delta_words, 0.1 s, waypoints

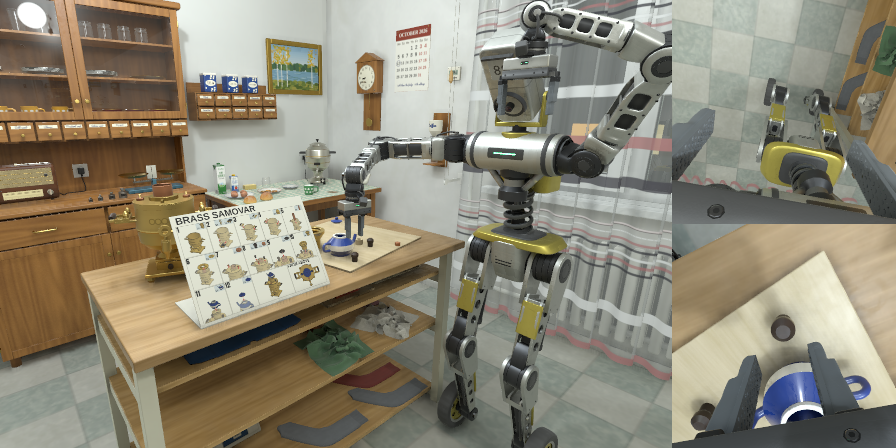R 62 411 1345, 0 100 0, -86 0 -50, 40. L 464 -4 1017, 0 100 0, -62 0 79, 110. Base. Camera 524, 0 27 96, 100 1 0

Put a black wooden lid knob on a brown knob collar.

R down 14 tipaway 0 L up 1 near 1 B499500500
